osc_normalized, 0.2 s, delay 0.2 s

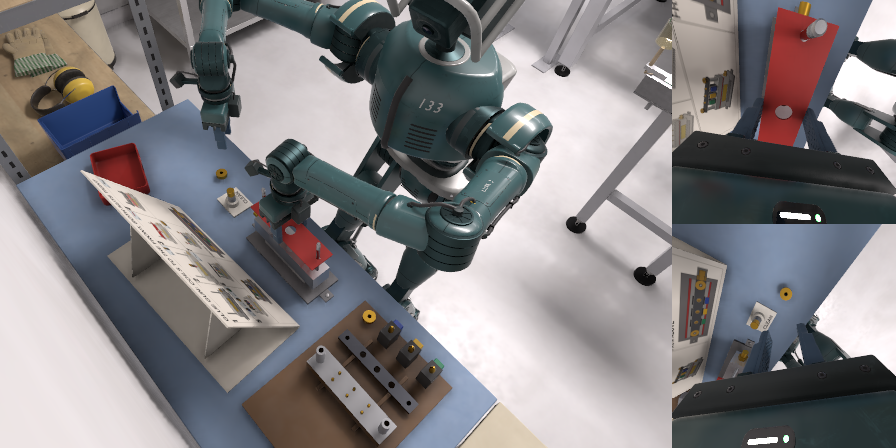R 390 -272 158, 1 0 -100, -72 -69 -1, 36. L 419 -1 129, 0 0 -100, -100 -1 0, 55. Base. Camera 759 438 984, -41 -38 -83, -74 67 6

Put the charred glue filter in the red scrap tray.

[0.000, 0.014, 0.047, 0.000, 0.000, 0.000, 0.35, 0.002, 0.006, 0.186, 0.000, 0.000, 0.000, 0.11, 0.000, 0.000, 0.000]
